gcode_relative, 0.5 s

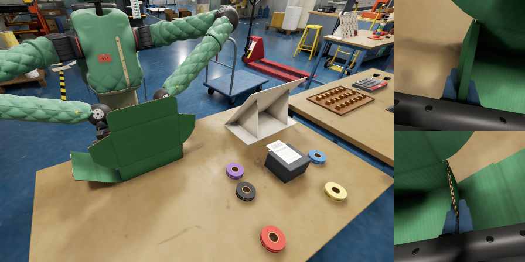R 798 -152 33, 61 1 -79, 2 -100 0, 2. L 781 97 26, 41 1 -91, 2 -100 0, 9. Base. Camera 1384 -137 611, -68 39 -62, 49 87 1

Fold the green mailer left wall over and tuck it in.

T1 G91 G1 X-0.3 Y-0.2 Z0.3 A0.0 B0.0 C0.0 S0.0
T2 G91 G1 X0.4 Y-0.8 Z-13.1 A0.0 B0.0 C0.0 S7.2
